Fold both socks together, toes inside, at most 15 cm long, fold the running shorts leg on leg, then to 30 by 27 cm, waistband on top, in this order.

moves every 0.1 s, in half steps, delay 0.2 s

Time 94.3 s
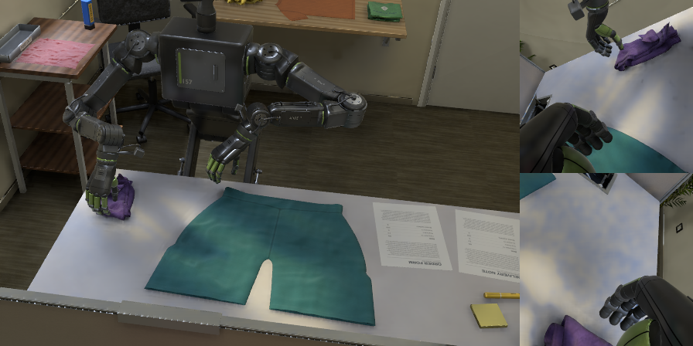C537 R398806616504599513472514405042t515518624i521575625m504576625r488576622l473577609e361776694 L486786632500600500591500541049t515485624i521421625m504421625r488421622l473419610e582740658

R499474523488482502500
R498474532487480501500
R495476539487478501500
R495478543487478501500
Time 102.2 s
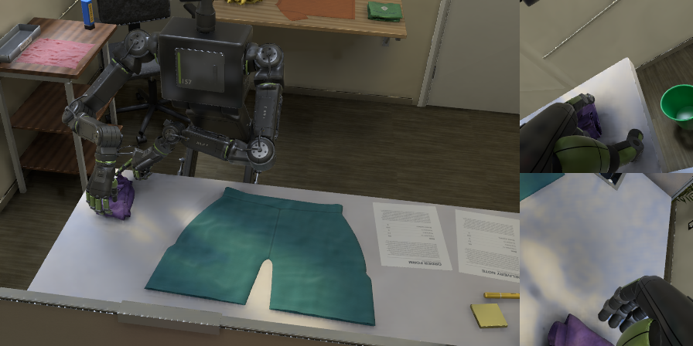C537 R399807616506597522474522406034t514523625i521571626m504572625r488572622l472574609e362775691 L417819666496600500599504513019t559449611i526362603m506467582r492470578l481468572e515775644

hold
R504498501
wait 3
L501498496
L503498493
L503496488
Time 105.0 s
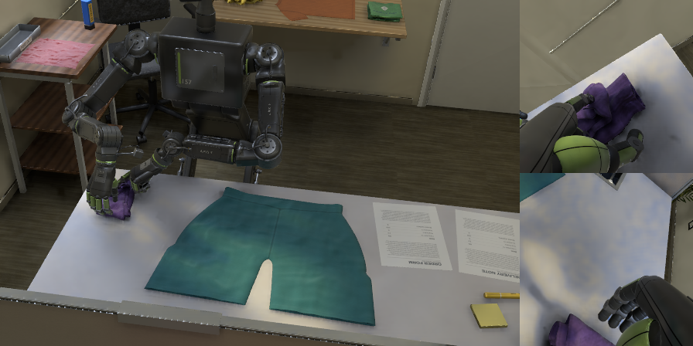C537 R399807616506597522474522406034t514523625i521571626m504572625r488572622l472574609e362775691 L419819648497600500599503513019t559449611i526362603m506467582r492470578l481468572e520768640

hold
L501498503
hold
hold
L503498503
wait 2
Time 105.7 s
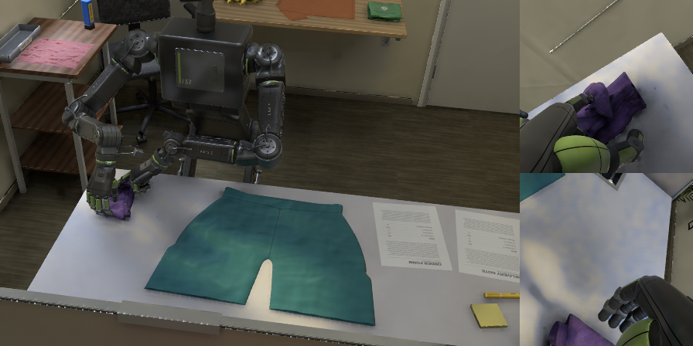C537 R399807616506597522474522406034t514523625i521571626m504572625r488572622l472574609e362775691 L419818648497600499599504513019t559449611i526362603m506467582r492470578l481468572e520768640

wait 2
R502500501
R502506501
R503510503
R503512503 L501500503
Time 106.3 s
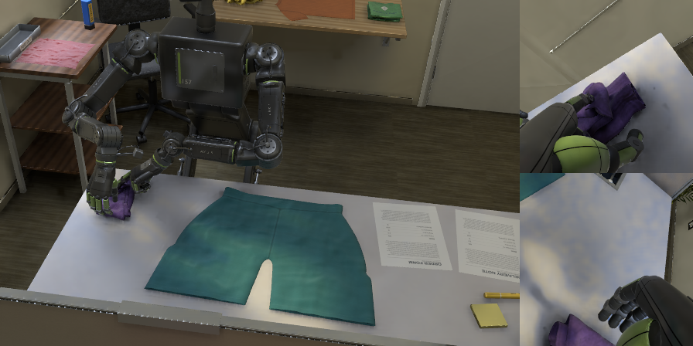C537 R399808616506597522474522406034t514523625i521571626m504572625r488572622l472574609e363775691 L419818648497600500599503513019t559449611i526362603m506467582r492470578l481468572e520769640

R502514501
R502516501
R502516501e507510505 L502498501
R502514501e507510505
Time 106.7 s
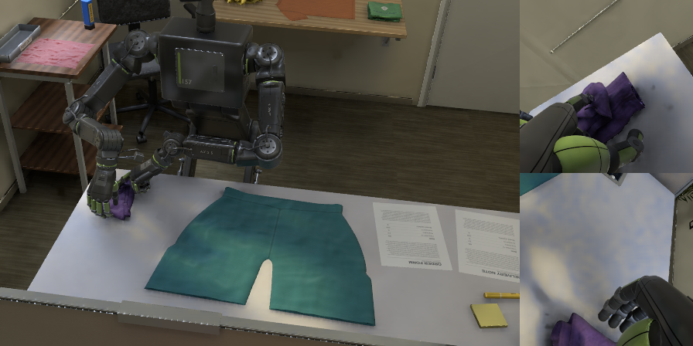C537 R399812616506597522474522406034t514523625i521571626m504572625r488572622l472574609e363776692 L419819648497600500599503513019t559449611i526362603m506467582r492470578l481468572e520769640

R502512501 L502500501
R501512503
R503512503
R502508501500500500500
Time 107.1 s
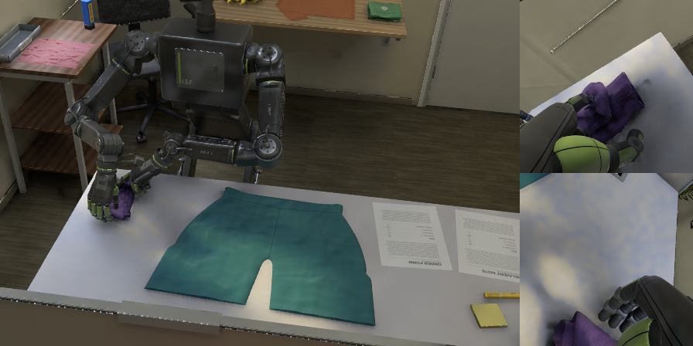C537 R399815616506597522474522406034t515523625i521571626m504572625r488572622l472574609e364778693 L419819648497600500599503513019t559449611i526362603m506467582r492470578l481468572e520769640

R502502501
hold
Rt501499499
hold
Ri500502500
hold
L502498501
hold
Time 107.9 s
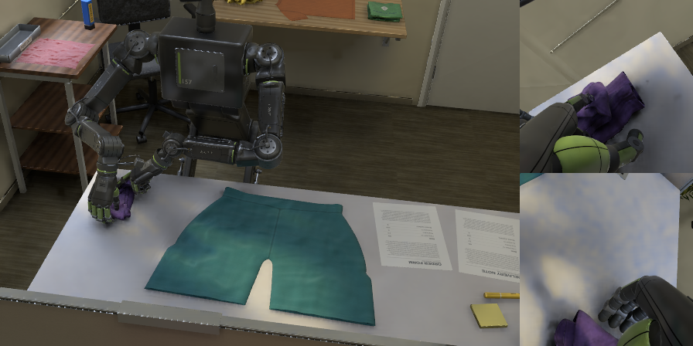C537 R399816616506597522474522406035t515522624i521571625m504572625r488572622l472574609e364778693 L419819648497600500599504513019t559449611i526362603m506467582r492470578l481468572e520769640

Ri500502500 L503498499
hold
Rt500501501
hold
Rt500504501i500497501m500495500r500495500l500495500
R503500503t500505500
R504500506t500506500i500495500m500495500r500495500l500495500
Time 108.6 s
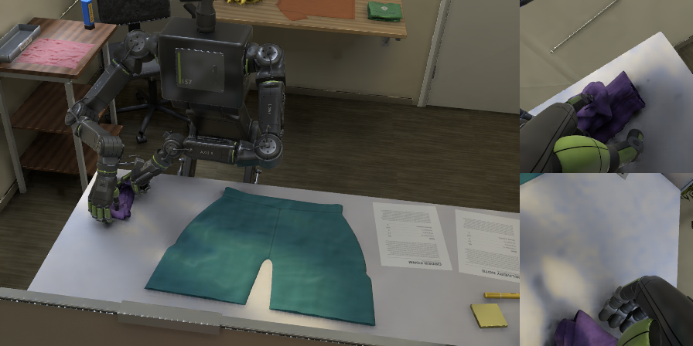C537 R399816616506597522474522406032t515523625i521571625m504570625r488571622l472573609e364778693 L419819647497600499599504513019t559449611i526362603m506467582r492470578l481468572e520769640

R503500508t500506500i500494500m500495500r500495500l500495500
R501500507t500506500i500494500m500495500r500495500l500495500
R502498505t500506500i500494500m500495500r500495500l500495500
R502498505t500506500i500494500m500495500r500495500l500494500
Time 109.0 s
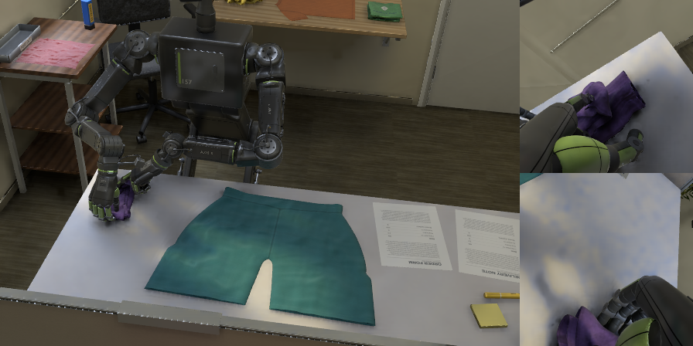C537 R399816617506597522474522406017t515530625i521563626m504562625r488563622l472565609e363778694 L419819647497600499599504513019t559449611i526362603m506467582r492470578l481468572e520769640

R502498505t500507500i500494500m500495500r500495500l500494500
R504498506t500508499i500493500m500494500r500495500l500494500
R504500506t500508499i500493500m500494500r500495500l500494500
R502500505t500508499i500492499m500494500r500494500l500494500
